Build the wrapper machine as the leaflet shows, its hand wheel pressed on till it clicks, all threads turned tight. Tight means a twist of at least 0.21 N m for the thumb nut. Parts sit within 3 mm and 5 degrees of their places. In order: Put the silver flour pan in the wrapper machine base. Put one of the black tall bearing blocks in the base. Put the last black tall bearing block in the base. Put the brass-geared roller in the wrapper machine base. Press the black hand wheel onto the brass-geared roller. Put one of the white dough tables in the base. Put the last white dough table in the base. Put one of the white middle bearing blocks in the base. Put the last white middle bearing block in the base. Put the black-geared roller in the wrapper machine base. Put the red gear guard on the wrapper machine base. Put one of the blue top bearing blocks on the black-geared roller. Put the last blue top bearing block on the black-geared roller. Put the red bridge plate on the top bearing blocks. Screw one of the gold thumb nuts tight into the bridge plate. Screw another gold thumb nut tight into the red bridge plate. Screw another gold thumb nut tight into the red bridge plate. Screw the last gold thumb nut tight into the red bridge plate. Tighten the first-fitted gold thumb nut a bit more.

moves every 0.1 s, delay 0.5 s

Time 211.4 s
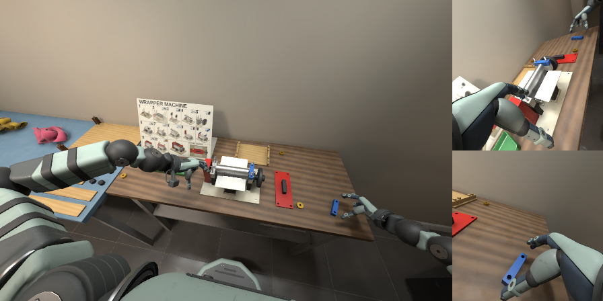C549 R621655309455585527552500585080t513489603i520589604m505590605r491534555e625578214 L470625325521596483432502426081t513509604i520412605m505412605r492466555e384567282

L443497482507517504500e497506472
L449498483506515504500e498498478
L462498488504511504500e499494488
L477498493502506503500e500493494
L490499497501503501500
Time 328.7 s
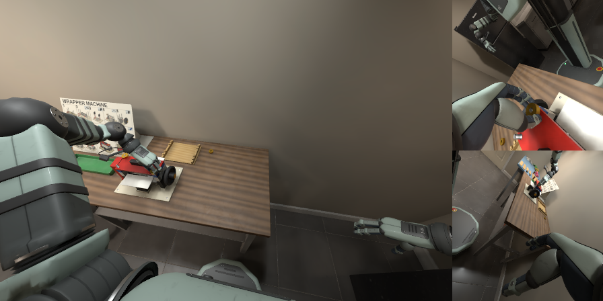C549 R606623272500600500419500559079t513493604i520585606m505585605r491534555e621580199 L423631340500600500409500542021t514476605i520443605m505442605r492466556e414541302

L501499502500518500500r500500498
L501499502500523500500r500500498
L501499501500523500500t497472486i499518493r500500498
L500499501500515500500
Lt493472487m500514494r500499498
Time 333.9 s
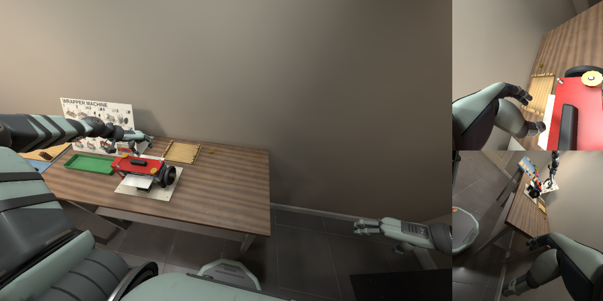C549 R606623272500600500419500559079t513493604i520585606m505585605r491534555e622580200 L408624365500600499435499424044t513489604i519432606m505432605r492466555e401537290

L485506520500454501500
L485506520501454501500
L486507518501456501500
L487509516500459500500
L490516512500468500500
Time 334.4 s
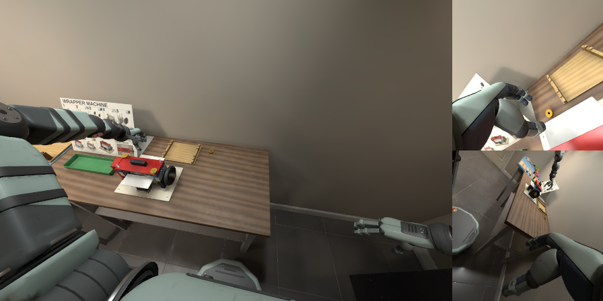C549 R606623272500600500419500559079t513493604i520585606m505585605r491534555e621580200 L401627376500600500513500401044t513489604i519432606m505432605r492466555e407535294

L493524508501479500500
L495531503501490500500
L497534499
L499536498
L499534499500500501500
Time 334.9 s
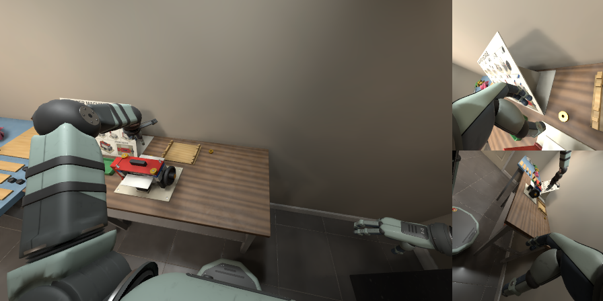C549 R606623272500600500419500559079t513493604i520585606m505585605r491534555e621580199 L394631386500600500579500439044t513489604i519432606m505432605r492466555e423545309

L500526499
L500517499
L500508499
hold
hold
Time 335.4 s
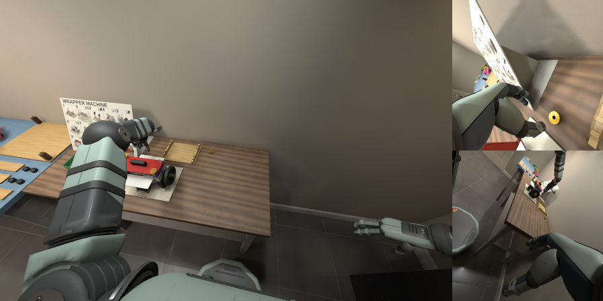C549 R606623272500600500419500559079t513493604i520585606m505585605r491534555e621580199 L392649387500600500587500450044t513489604i519432606m505432605r492466555e428563315

hold
hold
L499502499t500499500i500501500m500502500
L500505498500499499500t500496500i500502500
L501512498t501488498i500506499m500505499r500500498
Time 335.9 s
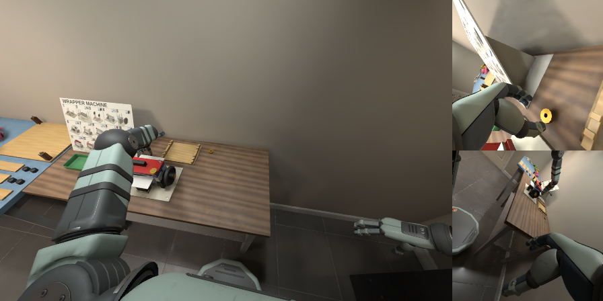C549 R606623272500600500419500559079t513493604i520585606m505585605r491534555e621580199 L392655387499600500587501450044t513489604i519432606m505432605r492466555e429570316

L501517498501499499500t500498500i500501500m500501500r499500500
L501520498501499500500t500503500m500499500r500500501
L500518499r500500501
L500512499
L500506499
hold
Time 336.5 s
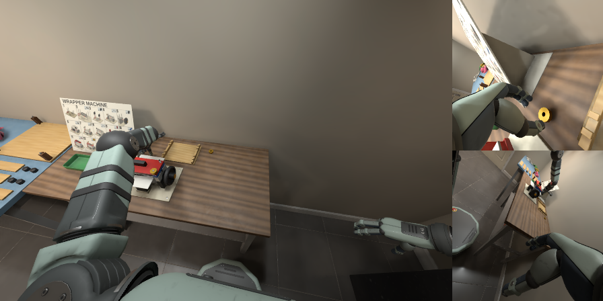C549 R606623272500600500419500559079t513493604i520585606m505585605r491534555e621580199 L393658387500600500587500451037t513485604i519434605m505435605r492466555e430572317

hold
L499499498
hold
Lt500498500i500502499m500501500
Lt500495500i500505499m500504500
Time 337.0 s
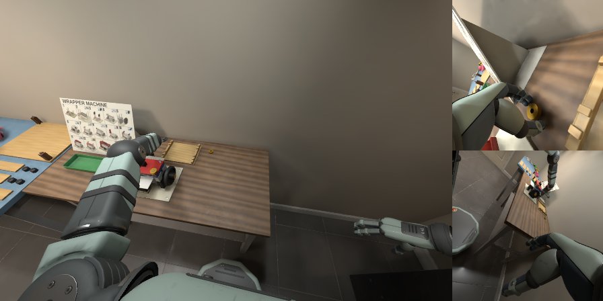C549 R606623272500600500419500559079t513493604i520585606m505585605r491534555e621580199 L393666387500600501588500452041t513487604i519434606m505434605r492466556e431580316

Li500505500
Lt500496500m500504500
Lt500496500i500504500m500504500
Li500505500m500504500
Lt500497500i500505500m500504500
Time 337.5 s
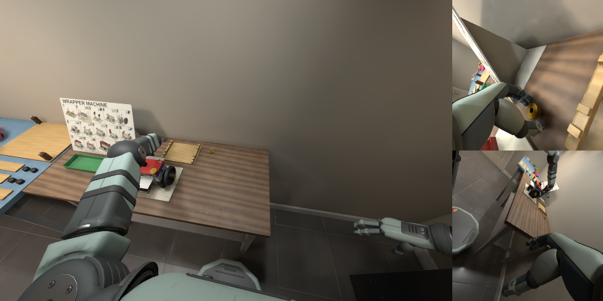C549 R606623272500600500419500559079t513493604i520585606m505585605r491534555e621580199 L393666387500600501588500452039t513487604i519435605m505434605r492466555e431580316

Lt500497500i500504500m500504500
Lt500496500i500505500m500504500
Lt500501500i501500500m500504500
Li500499500m500504500
Lt500498500i500502500m500499500
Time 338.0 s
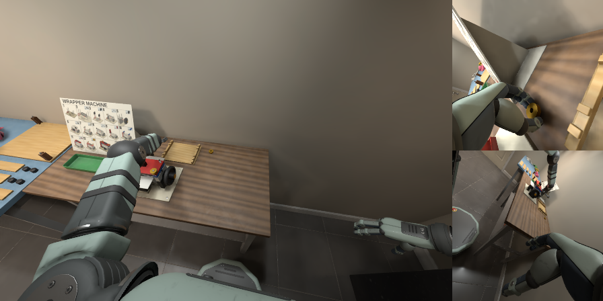C549 R606623272500600500419500559079t513493604i520585606m505585605r491534555e621580199 L393666387500600501588500452026t513481604i519442605m505441605r492466555e431580316

Lt500489498i499506499m500502499r500500499
Lt501483496i499509498m500505498r500500497
Lt501487497i499507498m500505498
L499499499t502486497i499508498m500506498
L499496499t502486496i499509497r500500498
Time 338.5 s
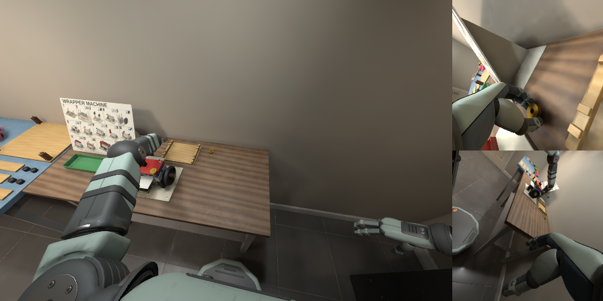C549 R606623272500600500419500559079t513493604i520585606m505585605r491534555e621580199 L393666387500600501588500452024t513481605i520444606m505446605r492466555e431580316

L500490499r500500498
L500481499r500500498
L499469499t502485496r500500498
L499459498r500500498
L500452498t502484495m500506497r500499498
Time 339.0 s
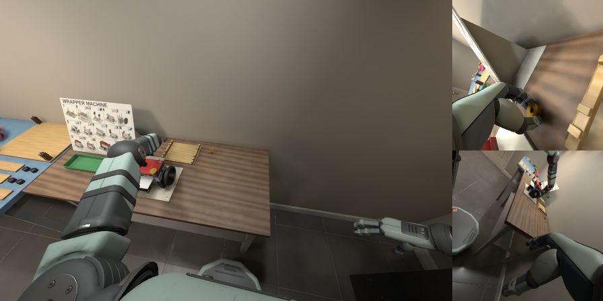C549 R606623272500600500419500559079t513493604i520585606m505585605r491534555e621580199 L393666387500600501588500452020t512478604i520445606m505446605r492466553e431580316

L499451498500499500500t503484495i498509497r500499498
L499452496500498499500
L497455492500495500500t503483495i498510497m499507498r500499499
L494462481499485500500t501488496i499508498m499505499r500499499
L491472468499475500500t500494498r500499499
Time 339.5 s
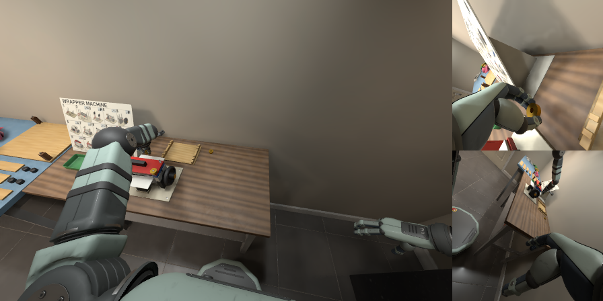C549 R606623271500600500419500559079t513493604i520585606m505585605r491534555e621580199 L393651387500600501588500452020t512478604i520445605m505446605r492466549e429568316

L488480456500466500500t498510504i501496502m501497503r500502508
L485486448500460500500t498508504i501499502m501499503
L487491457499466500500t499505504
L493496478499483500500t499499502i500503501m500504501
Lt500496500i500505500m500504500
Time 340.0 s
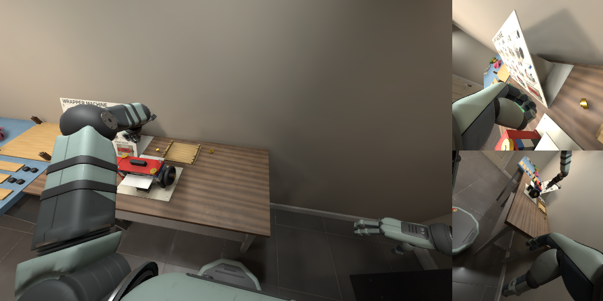C549 R606623272500600500419500559079t513493604i520585606m505585605r491534555e621580199 L391629381500600501594500466000t515462600i519454603m505454602r491464547e428550312

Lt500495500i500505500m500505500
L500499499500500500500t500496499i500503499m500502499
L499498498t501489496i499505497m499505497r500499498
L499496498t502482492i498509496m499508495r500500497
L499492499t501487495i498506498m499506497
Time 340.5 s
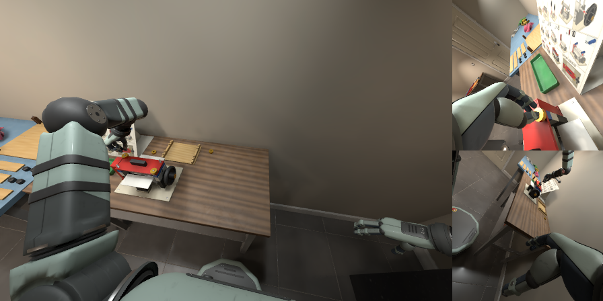C549 R606623272500600500419500559079t513493604i520585606m505585605r491534555e621580199 L386623364500600501599500515002t513468605i520453606m505454605r492467555e427545310

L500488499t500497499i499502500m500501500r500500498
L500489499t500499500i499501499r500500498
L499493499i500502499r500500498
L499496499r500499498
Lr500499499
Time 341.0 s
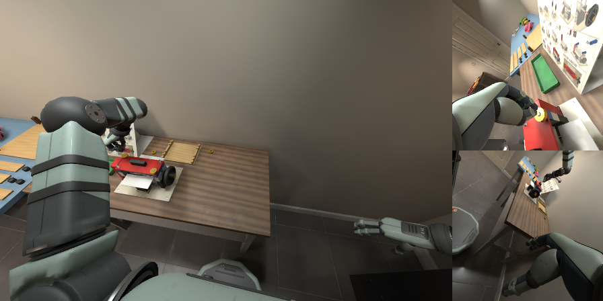C549 R606623272500600500419500559079t513493604i520585606m505585605r491534555e621580199 L386622363500600501599500515000t513462603i520458605m505458604r492466553e427544310

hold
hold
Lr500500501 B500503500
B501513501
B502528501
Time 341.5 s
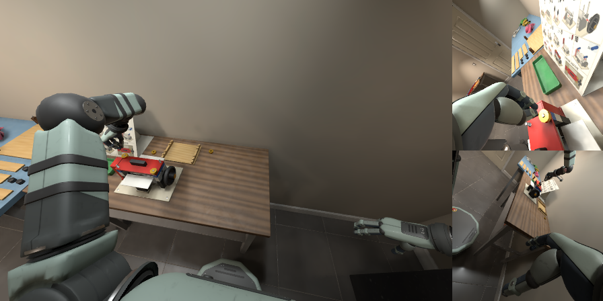C549 R606623272500600500419500559079t513493604i520585606m505585605r491534555e621580199 L386618364500600501599500515000t513464604i520457605m505458605r491466550e427542309

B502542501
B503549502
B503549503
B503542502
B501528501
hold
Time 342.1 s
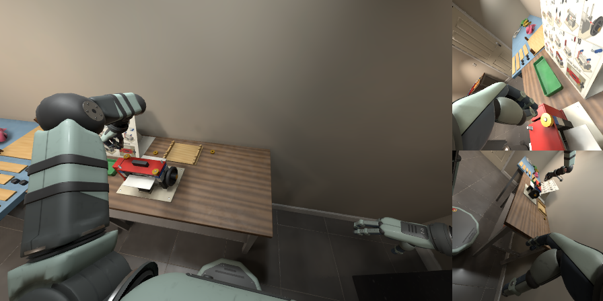C549 R605624272499600500419499559079t513493604i520585606m505585605r491534555e618580200 L385617364499600501599501515000t513464604i520457605m505458605r491465551e424542310

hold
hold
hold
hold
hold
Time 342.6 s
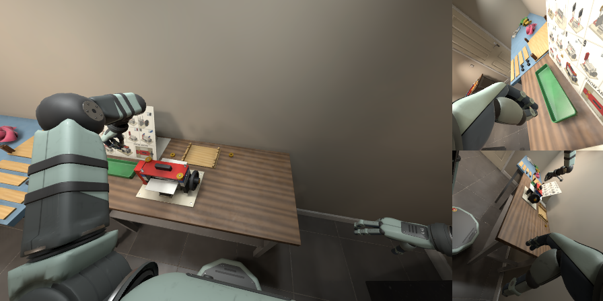C549 R607622271501600499419501559079t513493604i520585606m505585605r491534555e624580198 L387619363501600500599499515000t513464604i520457605m505458605r491465551e431542308

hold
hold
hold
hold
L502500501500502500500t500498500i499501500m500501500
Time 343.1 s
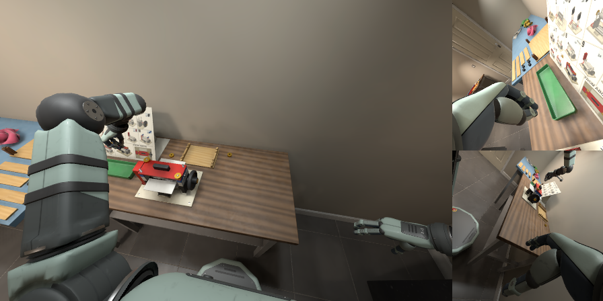C549 R606623272499600500419500559079t513493604i520585606m505585605r491534555e620580200 L386618364500600501599500515000t513464604i520457605m505458605r491465551e426542309

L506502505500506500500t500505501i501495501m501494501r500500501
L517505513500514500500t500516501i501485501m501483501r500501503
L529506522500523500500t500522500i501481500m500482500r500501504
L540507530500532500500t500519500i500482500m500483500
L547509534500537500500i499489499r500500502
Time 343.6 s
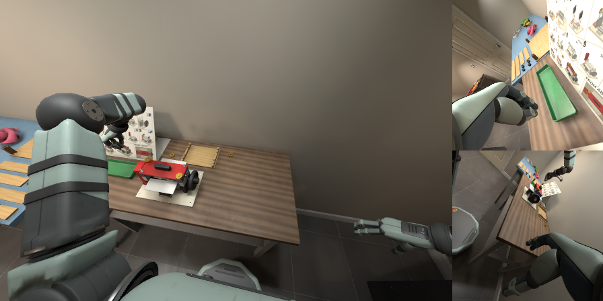C549 R606623272500600500419500559079t513493604i520585606m505585605r491534555e621580199 L386618364500600501599500515000t513464604i520457605m505458605r491465551e427542309

L549510536500538500500
L545511535500536500500
L538516530500531499500
L529521522500524499500
L516528513501515499500
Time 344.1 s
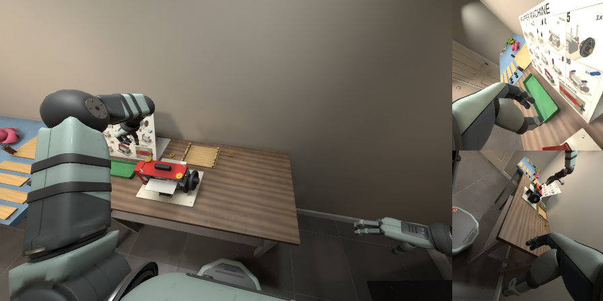C549 R606623272500600500419500559079t513493604i520585606m505585605r491534555e621580199 L396620371500600500599500489026t513480605i521442606m505441605r492466554e431540309

L506533505501507500500
L500536500
L499537499
L499537499
L499533499
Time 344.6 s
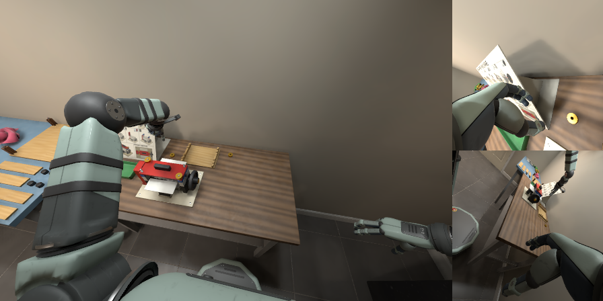C549 R606623272500600500419500559079t513493604i520585606m505585605r491534555e621580199 L421628389499600499571500429041t512488605i520434605m506434606r492466555e437544312

L499525499
L499516498
L499508498
hold
hold
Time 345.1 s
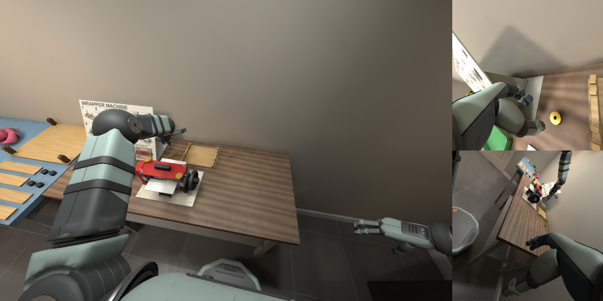C549 R606623272500600500419500559079t513493604i520585606m505585605r491534555e621580199 L423648391499600500566500425041t512488605i520434605m506434606r492466555e438557316

hold
hold
hold
hold
L498499499
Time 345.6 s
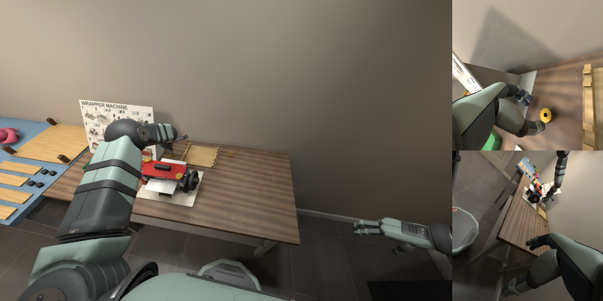C549 R606623272500600500419500559079t513493604i520585606m505585605r491534555e621580199 L423656391499600500566500425041t512488605i520434605m506434606r492466555e439563317

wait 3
L500502499
L500505498500500499500
L501511498
L501517498500499499500
L501519498
L501517499
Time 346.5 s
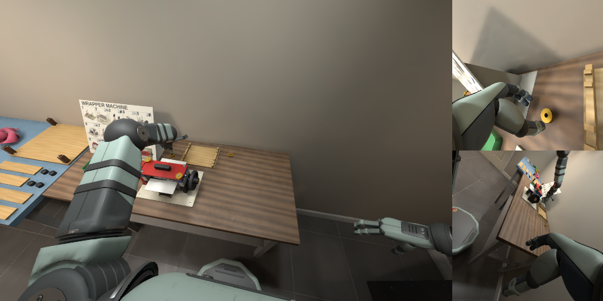C549 R606623272500600500419500559079t513493604i520585606m505585605r491534555e621580199 L422656391499600500566501425041t512488605i520434605m506434606r492466555e439563317

L500511499
L499506498
hold
L499500499
hold
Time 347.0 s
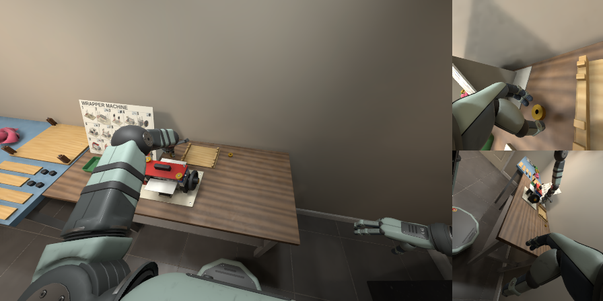C549 R606623272500600500419500559079t513493604i520585606m505585605r491534555e621580199 L423663390501600500567499426041t512488605i520434605m506434606r492466555e439568318

hold
Lt500496500i500502501m500502500
Lt500493500i500505501m500506500
Lt500493500i500505500
Lt500494500i500507500m500506500
Lt500495500i500507500m500506500
Lt500495500i500506500m500506500
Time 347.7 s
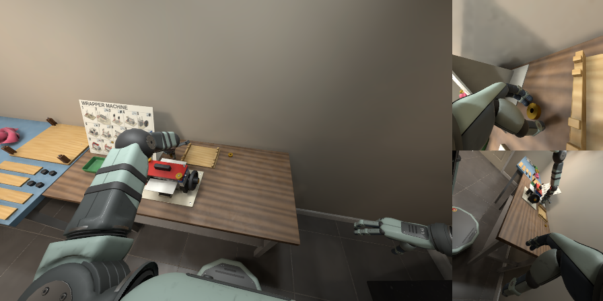C549 R606623272500600500419500559079t513493604i520585606m505585605r491534555e621580199 L423666390501600500567500426041t512488605i520434605m506434606r492466555e440571318

Lt500495500i500507500m500506500
Lt500495499i499504499m500502499
Lt501487496i499506498m499505497r500500498
Lt502479493i498509497m499508496
Lt502479492i498510496m499509496r500500497
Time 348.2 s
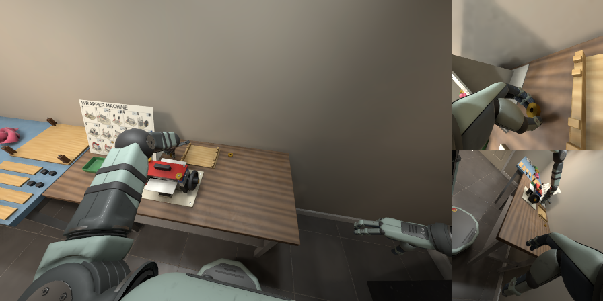C549 R606623272500600500419500559079t513493604i520585606m505585605r491534555e621580199 L423666390501600500567500426023t513479605i520443606m506443606r492466555e440571318

L499498499t502479493i498512496m500510496
L499496499t502483495i498511497m500509497r500500498
L499490499t501486496i499510498m500507498r500500498
L499482499r500500498
L499471499r500500498
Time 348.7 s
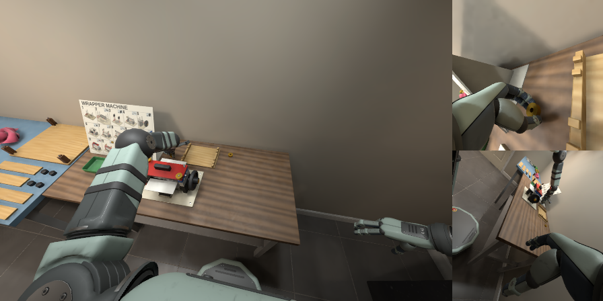C549 R606623272500600500419500559079t513493604i520585606m505585605r491534555e621580199 L423666390501600500567499426020t513477605i520445606m505445605r492466554e440571318

L499462498r500500498
L499455497500499500500
L498454494500496500500r500499498
L495458485500488500500
L492464474500479500500
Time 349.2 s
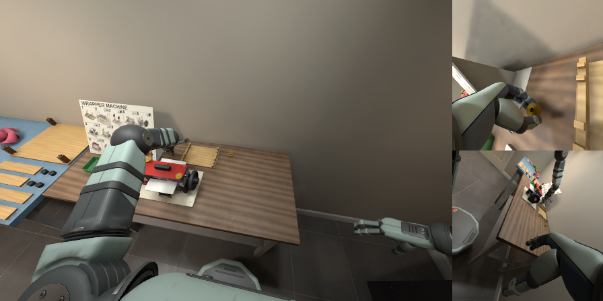C549 R606623271500600500419500559079t513493604i520585606m505585605r491534555e621580199 L423660390501600500567500426020t513477604i521444606m505445605r492466551e439568318

L490469463499470500500t501484495r500499499
L487473454499462500500t501482495i498511497m500508497
L485475450500458500500t502480494i498512496m500509496r500499499
L485476448500457500500t502480493i498513496m500510496
L485477448499457500500e499487493
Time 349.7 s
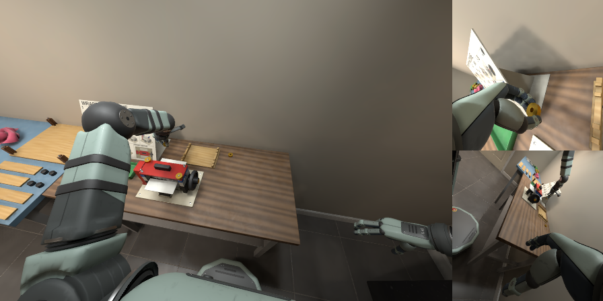C549 R606623272500600500419500559079t513493604i520585606m505585605r491534555e621580199 L422638386500600501575500434020t512477604i521445606m505445605r492465548e438550314

L485478449499457500500i498512496e505484492
L486482453499460500500e507485492
L488490460499467500500e503490494
L491504472499477500500e501499499
L494515484499487500500t502482495i498510497m500507498
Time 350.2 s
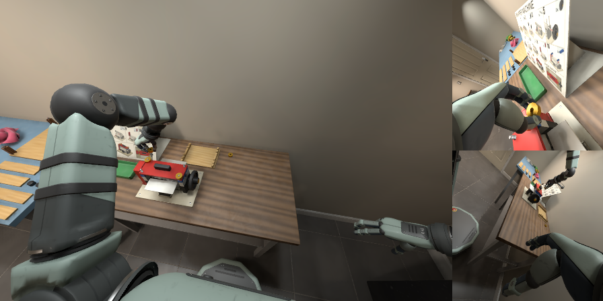C549 R606623272500600500419500559079t513493604i520585606m505585605r491534555e621580199 L415624362501600501600499499019t512477604i521445606m505445605r491464547e436538309

L497518493t502485496i498509497m500506498
L499513498
L499507499500500500500
L499502498
hold
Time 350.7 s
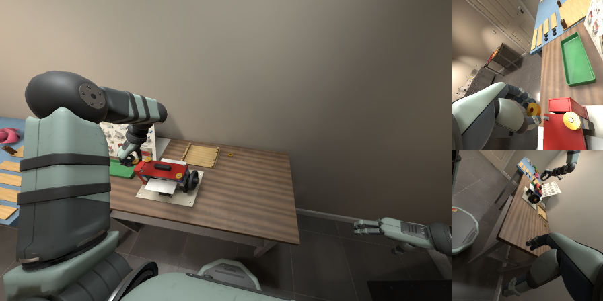C549 R606623272500600500419500559079t513493604i520585606m505585605r491534555e621580199 L409620343500600500584499554019t512477604i521445606m505445605r491464547e437531305

hold
hold
hold
hold
L500501499
